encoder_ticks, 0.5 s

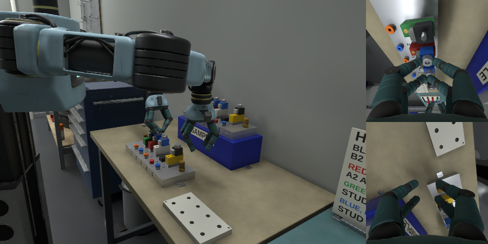R joints 87 33 -96 98 -94 83 68, 467 -99 991, 0 0 -100, -100 4 0, 32, tips 19 -24 131, 19 24 131, -19 24 131, -19 -23 131. L joints 95 60 -115 129 -99 51 83, 371 119 967, 8 -35 -93, 97 23 -1, 16, tips 19 17 131, 19 -16 131, -19 -7 128, -19 8 127. Torso joints 782. Base. Camera 264 -788 1288, 20 93 -30, 98 -21 2
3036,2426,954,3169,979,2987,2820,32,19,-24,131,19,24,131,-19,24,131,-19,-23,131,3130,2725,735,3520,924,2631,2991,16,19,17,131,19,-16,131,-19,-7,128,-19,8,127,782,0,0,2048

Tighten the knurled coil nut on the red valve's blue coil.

3037,2428,955,3172,980,2989,2821,32,19,-24,131,19,24,131,-19,24,131,-19,-24,130,3101,2576,795,3317,1227,2865,2021,1,19,6,127,19,0,125,-19,-1,126,-19,2,125,781,0,0,2048
